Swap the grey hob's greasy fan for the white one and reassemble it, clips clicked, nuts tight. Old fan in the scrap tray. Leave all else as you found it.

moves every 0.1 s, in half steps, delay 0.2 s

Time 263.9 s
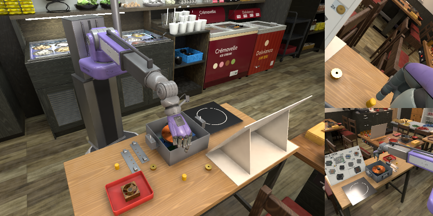C533 R520637394499600501547501412021t515520622i515575622m506536587r492531578l482532570e490583440

R504572441498494499500
R501556462
R500532487
hold
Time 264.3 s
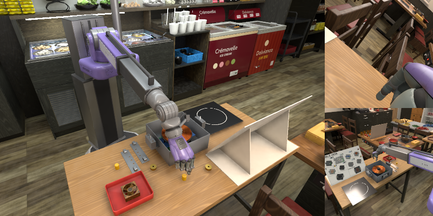C533 R521650379499600501551501414021t515520622i515575622m506536587r492531578l482532570e491594422

hold
hold
hold
hold
hold
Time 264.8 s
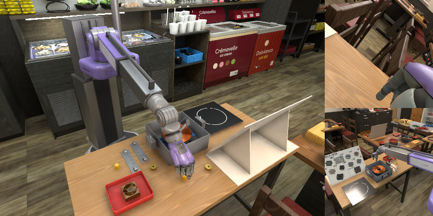C533 R521653378500600500551500414021t515520622i515575622m506536587r492531578l482532570e491598421

hold
R499496502
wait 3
R499516502t500502500i500499500
R498534504t500504500i500497500
R498542504t500504500
R499532502t500504500
R500518500
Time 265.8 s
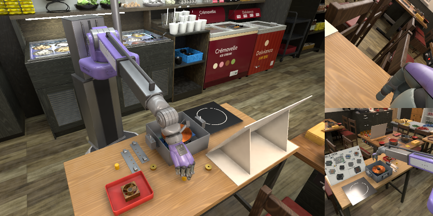C533 R521656378499600500551500414019t515521622i516574622m506536587r492531578l482532570e491600421

hold
Rt500502500i500501501
Rt500509498i500493500m500499497r500499497l501500498
Rt499500500i500501500m500501500r499500500l501500500
